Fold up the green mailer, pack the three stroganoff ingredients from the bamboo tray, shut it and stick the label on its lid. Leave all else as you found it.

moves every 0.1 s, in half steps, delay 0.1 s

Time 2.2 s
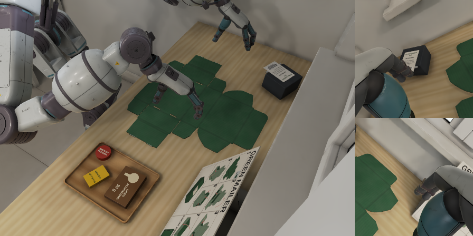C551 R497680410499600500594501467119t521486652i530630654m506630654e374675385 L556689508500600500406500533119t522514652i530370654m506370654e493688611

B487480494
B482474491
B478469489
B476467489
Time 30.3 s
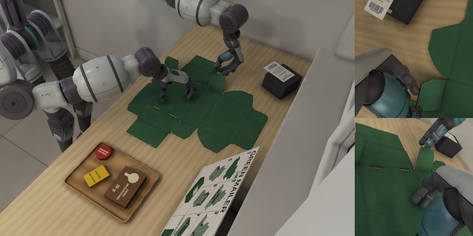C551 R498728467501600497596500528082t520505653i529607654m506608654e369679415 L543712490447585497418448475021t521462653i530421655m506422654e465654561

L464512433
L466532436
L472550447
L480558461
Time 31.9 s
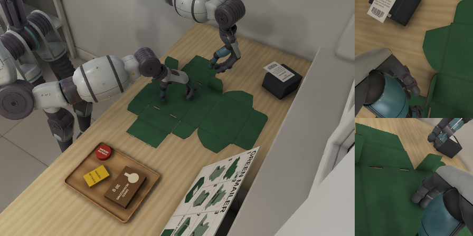C551 R498728467501600497596500528082t520505653i529607654m506608654e369679415 L540707493447585497418448475020t521462653i530422655m506422654e464655570

L504544609
L504546608
L505544607
L505544607
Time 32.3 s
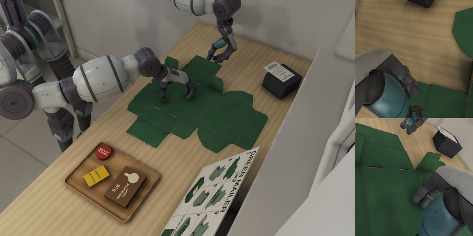C551 R498728467501600497596500528082t520505653i529607654m506608654e369679415 L540714516447585497418448475020t521462653i530422655m506422654e459658587

L503546601
L503548586
L501546552
L500544515
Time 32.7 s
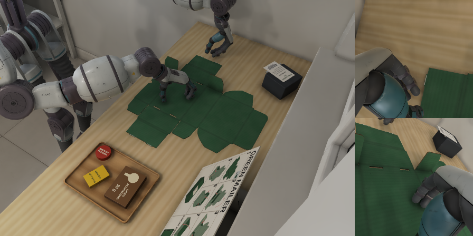C551 R498728467501600497596500528082t520505653i529607654m506608654e369679415 L540723536447584497419448475020t521462653i530422655m506422654e454659598

L502528495
L502514495500500500500
Li500498500
hold
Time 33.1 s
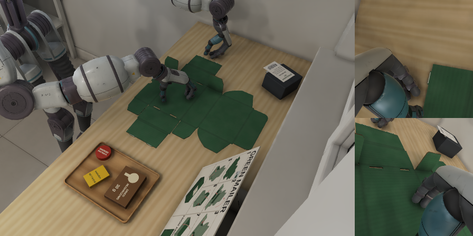C551 R498728467501600497596500528082t520505653i529607654m506608654e369679415 L539727536447585497419448475020t521462653i530423654m506422654e453660598

L504508500
L504510498
L504512498i499497501
L504512498
hold
Li500495501
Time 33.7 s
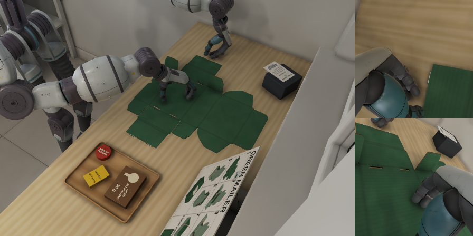C551 R498728467501600497596500528082t520505653i529607654m506608654e369679415 L539727536447585496418448475019t521462653i529424654m506422654e453660598

Li500494502
L501510497
L494508485i501493502m500499501
L483506472i501493502
L481506471i501493502e497504497
L487504480
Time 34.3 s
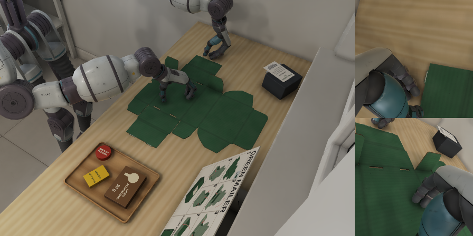C551 R498728467501600497596500528082t520505653i529607654m506608654e369679415 L537727533447585496418448475020t521462653i530423654m506421655e453661597

L493504488
L498502490
L500498491i501500500
L502492490
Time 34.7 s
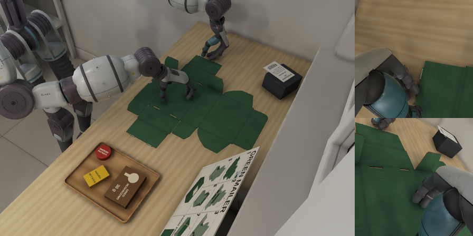C551 R498728467501600497596500528082t520505653i529607654m506608654e369679415 L536725532447585497418448474023t521462653i529416656m506421655e453660598

L504482489i501504499
L503474488i502505499
L501468482i502506498
L498468477i502507498
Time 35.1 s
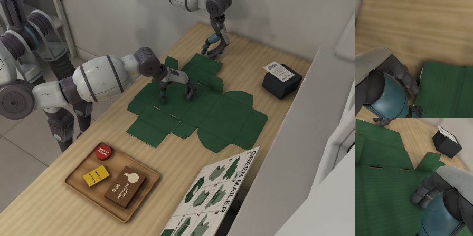C551 R498728467501600497596500528082t520505653i529607654m506608654e369679415 L536720532447585497419448474023t521462653i530417656m506421655e454659598

L495466469
L491468465i501505499
L487470460i500504500
L485476461
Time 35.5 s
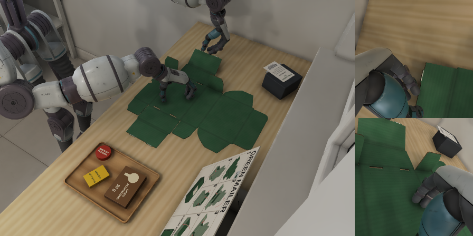C551 R498728467501600497596500528082t520505653i529607654m506608654e369679415 L534712527447585497418448474020t521462653i530423654m506421655e455659597

L491488469
hold
Li500498500
L503506497
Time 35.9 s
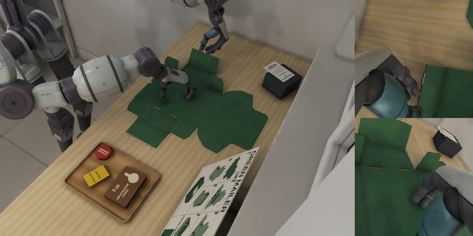C551 R498728467501600497596500528082t520505653i529607654m506608654e369679415 L532709523447585497418448475019t521462653i530426654m506421655e455659595

L504504498i500497500
L508498509i500497501
L517494523
L530516544i500498501
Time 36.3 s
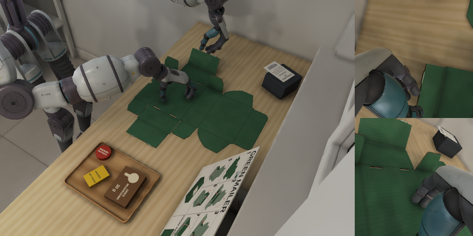C551 R498728467501600497596500528082t520505653i529607654m506608654e369679415 L532708524447585497418448475020t521462653i530422655m506421655e455658597

L540552557
L535584550
L524592529i500501499
L505568502
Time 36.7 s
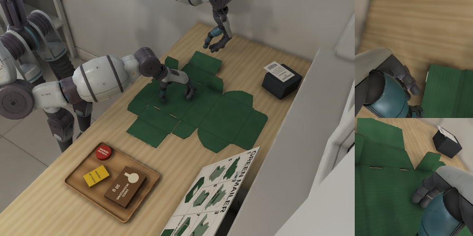C551 R498728467501600497596500528082t520505653i529607654m506608654e369679415 L538718534446584497419447475021t521462653i530421655m506421655e454659598

L494528481e497508497
L487484471
L484456470
L480438459
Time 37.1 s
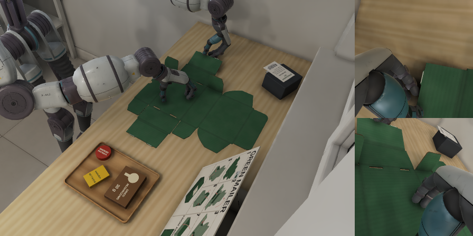C551 R498728467501600497596500528082t520505653i529607654m506608654e369679415 L536721531447585497419448475021t521462653i530422654m506421655e454659598

L471436445
L460454428
L456476419i500501500
L453508418
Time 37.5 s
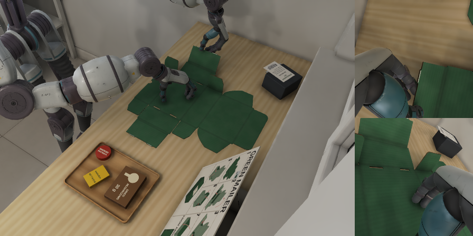C551 R498728467501600497596500528082t520505653i529607654m506608654e369679415 L529709519448585496418448475021t521462653i530421654m506421655e454661593

L458532424i500501501
L466554438
L477564453i500502500
L486564469e489514481
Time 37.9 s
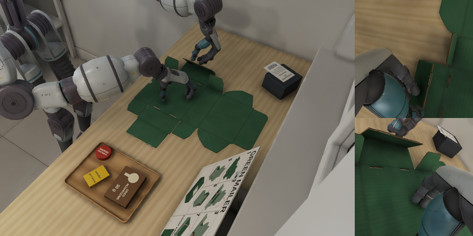C551 R498728467501600497596500528082t520505653i529607654m506608654e369679415 L520715505447585497418448475021t522462653i530421655m506421655e452666585

L495558483
L499542492
hold
L506480504
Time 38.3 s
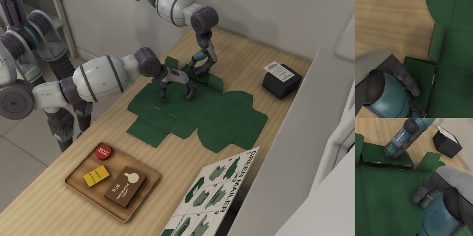C551 R498728467501600497596500528082t520505653i529607654m506608654e369679415 L518724502447584497419448475020t522462653i530423655m506421655e450667584

L511440510
L523412527i501499500
L533408546i501499500
L553430575
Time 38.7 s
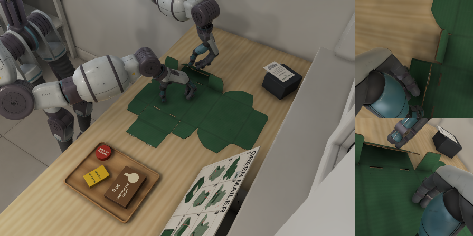C551 R498728467501600497596500528082t520505653i529607654m506608654e369679415 L521710506447585496418448475020t522462653i530423655m506421655e454663588

L564464592i500499500
L563516593
L552554573i499500500
L524590531e490508511
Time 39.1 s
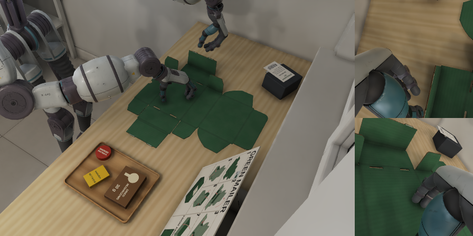C551 R498728467501600497596500528082t520505653i529607654m506608654e369679415 L532705524447584496419447475021t522462653i530422655m506421655e455658596

L498608490
L482602464
L480580459
L483546462
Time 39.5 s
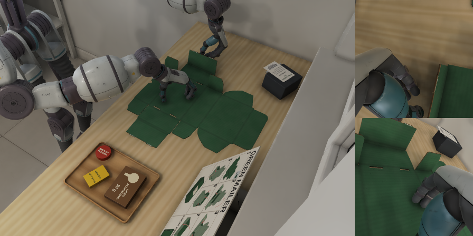C551 R498728467501600497596500528082t520505653i529607654m506608654e369679415 L531724522446584496419447475021t522462653i530422655m506421655e452663593

L483524466
L484510468
L481510467i501497501
L487510475m500501499
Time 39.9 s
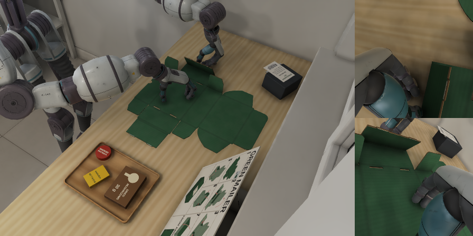C551 R498728467501600497596500528082t520505653i529607654m506608654e369679415 L527727516447585496418448475018t520461653i529424654m506421655e451665590

L494508487t502502501i501496501
L499506492t502502501
L499500492t503502501
L500490491i501497501
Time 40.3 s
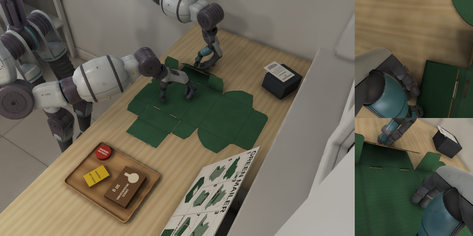C551 R498728467501600497596500528082t520505653i529607654m506608654e369679415 L526726515447585497418448475019t521462653i530422654m506422654e451665590

L500478489
L500466485
L496460480i500502499m500499500
L490458472t500501500i500503499
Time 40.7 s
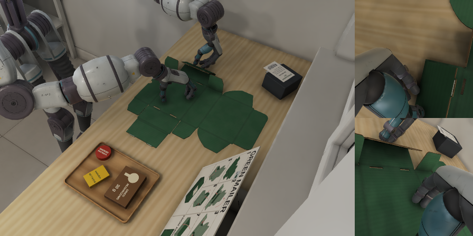C551 R498728467501600497596500528082t520505653i529607654m506608654e369679415 L525721514447585497418448474022t523463654i530418656m506422654e452664590

L485460465i500504499
L480466459t499500500i501505499
L477474453t499499500i501506499
L475484452e506500478
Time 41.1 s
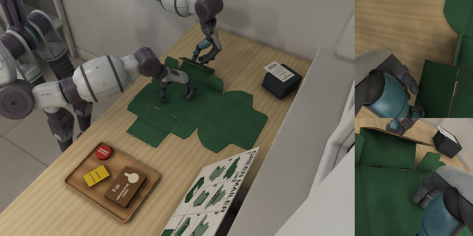C551 R498728467501600497596500528082t520505653i529607654m506608654e369679415 L522711508448585496418449474022t522463654i529420655m506421654e453664587

L475494452i501503500
L478502459i501501500
L482506469i501499500
L491506480
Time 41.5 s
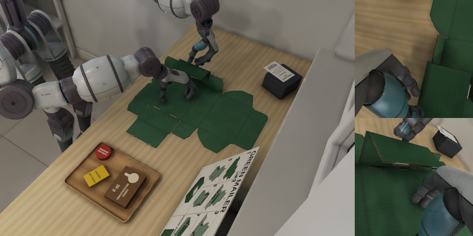C551 R498728467501600497596500528082t520505653i529607654m506608654e369679415 L517709500447585496418448475019t522463654i530425654m506421654e453665583

R494544496 L502504495t500501500i500497501m500499501
R494514496t501502500m500501500 L525504533t500502500i500496501m500498501
R493480494t501503500i501498500m500499500 L551502572501502502500t500501500m500499500
R498454475501500493500t501505500i501492500m500494500e487486466 L562488591497506499500t500504500i500493501m500496500
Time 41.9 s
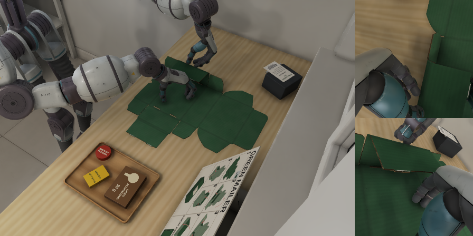C551 R497728467500600497596500528082t521508653i529609654m506609654e368680414 L519709503447585497419448475023t522464654i530422655m506420655e454664587

R503440453503498488500t500508500i500490500m500491500e479478452 L550468579496514495500t500507500i500491500m500493500
R497468425506498484500t500510500i500489500m500489500e460480448 L511448530492534491500t500510500i499490500m500490500
R495500408509498481500t500511500i500489500m500489500 L478428475487552486500t500511500i499490500m500489500
R498514396510498478500t500511500i500489500m500489500 L460414443486562482500t500511500i500490500m500489500
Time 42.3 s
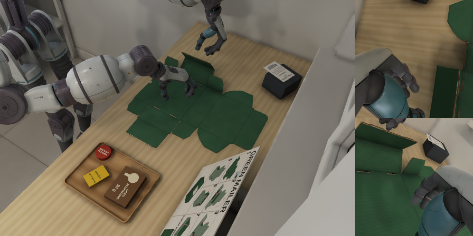C551 R499718456510599500595490529061t521516653i530597654m506599654e361675404 L527700514451587501413451492040t521472654i530411655m506412655e456658596

R500518395510498478500t500510500i500489500m500489500 L461412441486562482500t500511500i500490500m500489500
R502518401510498478500t500509500i500489500m500489500 L460420443484562483500t500512500i500489500m500489500e513478514
R501520408508498479500t500509500i500490500m500489500 L461432445484562483500t500512500i500489500m500489500
R501520412507498482500t500509500i500496500m500495500 L461478445485562485500t500509500i500491500m500492500
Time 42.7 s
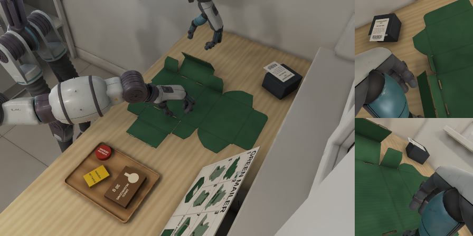C551 R500719435526596507592473529036t521528653i530583654m506585654e352670393 L520681502467594511413465536067t521485654i530398655m506398655e458654600

R501522417508498483500t500508500i500497500m500495500 L460528443485562485500
R501522423508498483500t501507498i500494499m500497499 L461578447485558485500
R502522434506498484500t500499500i500500501m500499500 L466606452485554487500
R502522460504500489500t500500501i500500501m500499500 L467620455485552487500
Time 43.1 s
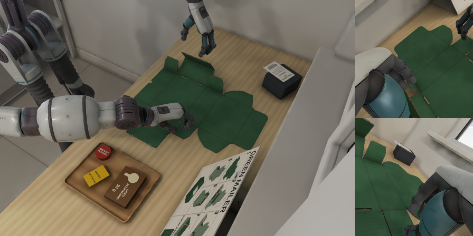C551 R501722418538592512587460529020t522538652i530576654m506579654e348663384 L513687491484598512434480573081t521492654i530391655m506392655e453658602

R501526487t500503500i500498500m500499500 L467622455484552488500
R500526504t501516496i500489496m500494498 L467622455485552485500
R502520504t500501500i500501500m500500501 L468620457485550485500
R502514504m500501501 L474610466488540488500
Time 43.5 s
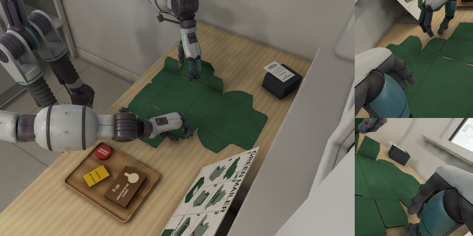C551 R502726415541590513586457528009t522545651i530571653m506576653e349663384 L507710481498600506465493594081t521493654i530391655m506392655e447664601

Ri500507502 L481598478492528492500
L490576487494514496500
L494560496
Rt499496501 L496546502
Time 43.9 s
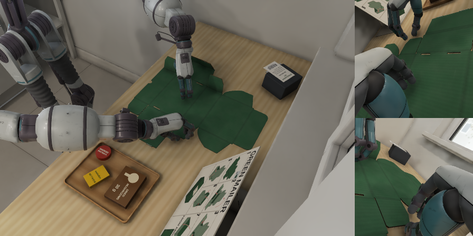C551 R502727415541590513586457528018t522540653i530578655m506578655e349663384 L504728476504600501482500598081t521493654i530391655m506392655e444668599

L498542505t500501500
L498546505t500496500i500501500m500501500
R502508499t500496501 Lt501491500i500504500m500503500
Lt501489500i500505500
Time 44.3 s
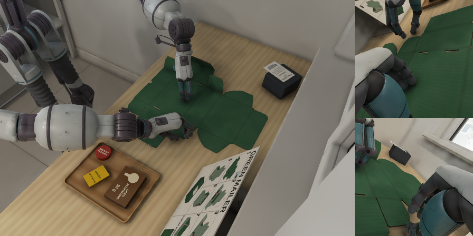C551 R501727416541590513586457528018t521540653i530578655m506578655e349663384 L504728476504600500482500598082t521495653i529392655m506392655e444668598

Lt501491500i500504500m500502499
R507506501t501493501 Lt501493500i500502500m500501499
R510502518 Lt501494500
R515500535t502491502 L500542504t501496501i501502501m500499501
